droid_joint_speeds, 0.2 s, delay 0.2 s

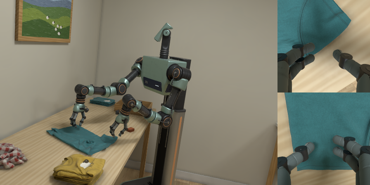R joints 49 -17 47 -11 -94 -11, 643 -68 55, 4 2 -100, 92 38 5, 32, tips 0 -25 145, 12 24 146, -12 24 147. L joints 10 -3 111 11 -113 7, 474 170 60, 12 -23 -97, -99 -5 -11, 32, tips 0 25 146, 12 -24 147, -12 -24 147. Torso joints 712. Base. Camera 1250 1505 646, -55 -81 -19, -84 54 12

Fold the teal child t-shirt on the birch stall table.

[-0.05, 0.01, 0.11, 0.01, -0.05, -0.03, 0.75, 0.000, 0.000, 0.000, 0.000, 0.000, 0.000, 0.000, 0.000, 0.000, -0.01, -0.06, 0.04, -0.08, -0.02, -0.03, 0.75, 0.000, 0.000, 0.000, 0.000, 0.000, 0.000, 0.000, 0.000, 0.000, 0.000, -0.023, -0.034, -0.10]
